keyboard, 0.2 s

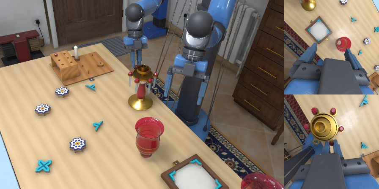R 22 661 992, 9 95 -30, -96 1 -28, 16. L 167 528 630, -10 94 -33, -96 0 28, 94. Base. Camera 843, 5 64 76, 100 -7 0

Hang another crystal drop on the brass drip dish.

R> f1 z11
